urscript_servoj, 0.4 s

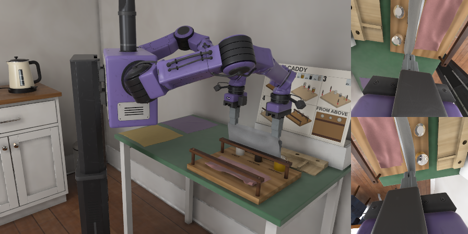R joints 118 37 50 87 -42 -84 -54, 566 -224 185, 0 0 -100, 89 45 0, 2. L joints 116 2 59 85 -36 -79 28, 476 -48 184, 0 0 -100, -89 -46 0, 2. Torso joints 780. Base. Camera -61 -1146 567, 24 93 -29, 97 -25 1
servoj([2.0525, 0.6374, 0.8789, 1.5136, -0.7248, -1.4600, -0.9486]) # right
rq_move(250) # right
servoj([2.0326, 0.0418, 1.0374, 1.4816, -0.6295, -1.3765, 0.4889]) # left
rq_move(250) # left
set_torso([0.780])
set_base([0.000, 0.000, 0.0000])

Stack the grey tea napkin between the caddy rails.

servoj([2.0408, 0.7260, 0.8556, 1.6406, -0.8304, -1.3961, -0.9204]) # right
rq_move(247) # right
servoj([2.0113, 0.0026, 1.0193, 1.5417, -0.6936, -1.2899, 0.5473]) # left
rq_move(247) # left
set_torso([0.778])
set_base([0.000, 0.000, -0.0003])
